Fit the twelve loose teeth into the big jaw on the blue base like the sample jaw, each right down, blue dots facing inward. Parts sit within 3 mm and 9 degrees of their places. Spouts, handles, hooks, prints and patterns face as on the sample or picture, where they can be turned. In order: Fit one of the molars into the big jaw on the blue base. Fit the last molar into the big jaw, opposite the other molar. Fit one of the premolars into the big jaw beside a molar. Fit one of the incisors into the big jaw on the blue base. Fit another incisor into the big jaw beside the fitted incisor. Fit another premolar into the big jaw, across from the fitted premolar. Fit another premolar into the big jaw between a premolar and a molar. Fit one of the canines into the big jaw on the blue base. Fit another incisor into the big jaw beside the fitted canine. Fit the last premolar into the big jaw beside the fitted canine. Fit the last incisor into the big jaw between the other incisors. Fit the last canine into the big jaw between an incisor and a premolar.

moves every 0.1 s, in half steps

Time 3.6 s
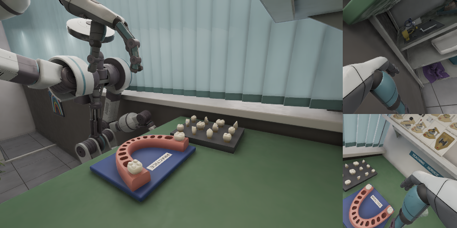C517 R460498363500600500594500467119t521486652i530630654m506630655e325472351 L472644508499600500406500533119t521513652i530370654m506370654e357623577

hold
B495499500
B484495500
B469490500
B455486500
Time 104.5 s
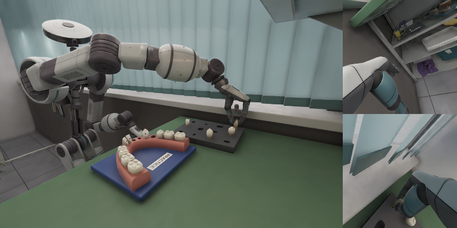C517 R570564424495599487594500467001t521543653i525574654m509556578e438489412 L437644510499600500406499533119t521514652i530370654m506370654e323623579

Re500462524
Re500466524
hold
hold
hold
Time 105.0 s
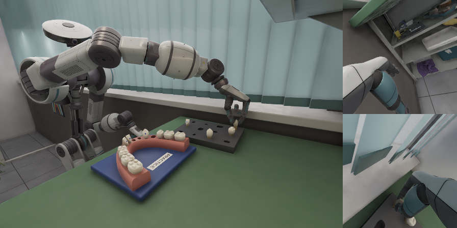C517 R570564424495599487595500468001t521543653i525574654m509556578e438482416 L437644510499600500406499533119t521514652i530370654m506370654e323623579

hold
R500490500
R500478500e495498494
R500460500e493498487
R499452498e491500484
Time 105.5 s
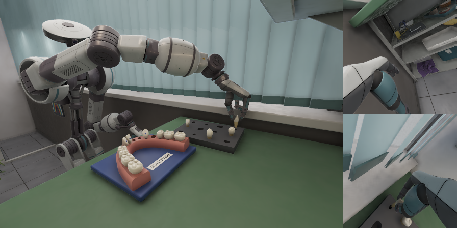C517 R570559424496599487595500468001t521543653i525574654m509556578e437482415 L437644510499600500406500533119t521514652i530370654m506370654e323623579

R493446497500490500500t503513496e485500466
R486442495500478500500e476500446
R471448491501468502500e465494431
R458456486501464502500e455484427
R446470483501462502500e447484420
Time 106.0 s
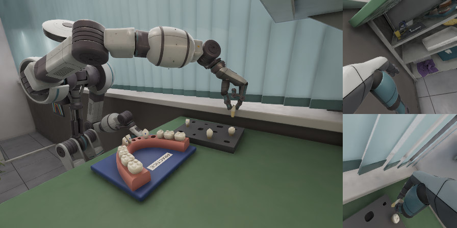C517 R564545422499599486600500491001t522543653i525574654m509556578e430480401 L437644510499600500406500533119t521514652i530370654m506370654e323623579

R438486483501460502500e443494418
R434504484502460503500e444506419
R436500482502460503500e443508425
R436502482502460503500e446514428
R436506482502460503500
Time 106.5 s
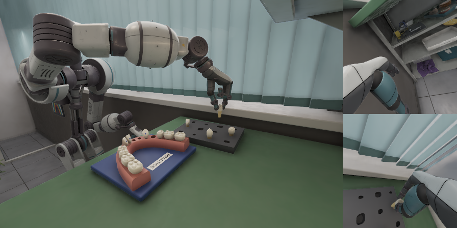C517 R549544418503599486597501523001t522543653i525574654m509556578e415480381 L437644510499600500406499533119t521514652i530370654m506370654e323623579

R436504482502462503500
R436498482502462503500
R434504484501460504500
R434506484501460504500e453526455
R434504484502460503500e455524458
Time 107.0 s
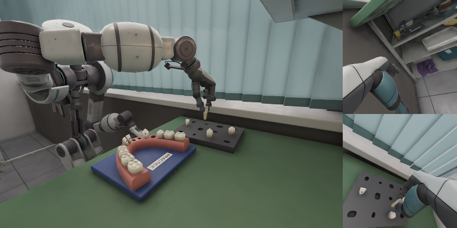C517 R530544413507599487581502558001t522543653i525574654m509556578e402487367 L437644510499600500406500533119t521514652i530370654m506370654e323623579

R434502484502460503500
R436506482501460504500
R436502482501460504500
R436502482501462504500
R434504484500462503500e465518476
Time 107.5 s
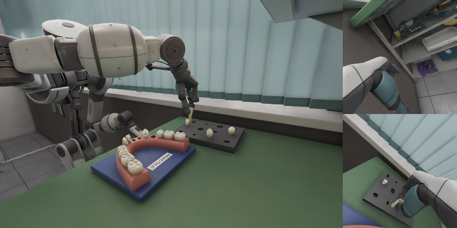C517 R513544409510599489556503583001t522543653i525574654m509556578e391494357 L437644510499600500406499533119t521514652i530370654m506370654e323623579

R434504484500460503500e468514479
R435500485501460504500e469516481
R435504485501460504500e473518483
R436504482501460504500e474516484
R436502482500460503500e472512485
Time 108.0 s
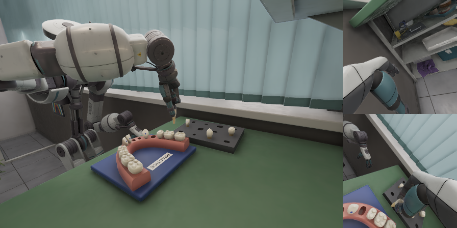C517 R497544404513599493523504597001t522543653i525574654m509556578e382498352 L437644510499600500406500533119t521514652i530370654m506370654e323623579

R436504482500460503500e475512486
R437502484500460503500e476508488
R436502482501462504500
R434502484500462503500
R434504484500460503500
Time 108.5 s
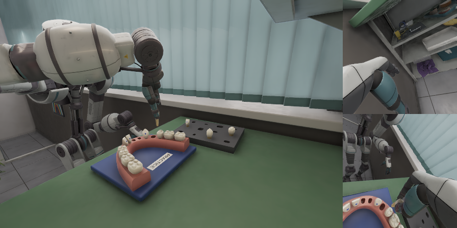C517 R482544400515599497492505600001t522543653i525574654m509556578e374501348 L437644510499600500406500533119t521514652i530370654m506370654e323623579

R436504482498460504500
R437502484498460504500e480500492
R442502485500460503500e481498494
R449506487500460503500e488498497
R461510491500464503500t504513496e497492500
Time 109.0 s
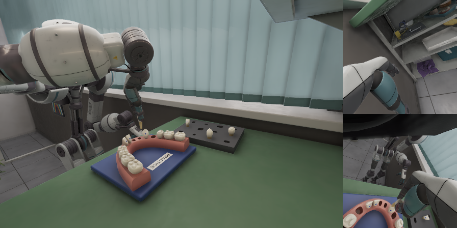C517 R466544396516599501457506590001t522543653i525574654m509556578e368501346 L437644510499600500406500533119t521514652i530370654m506370654e323623579

R475510493500470503500e504492502
R488506497500480503500
hold
hold
hold
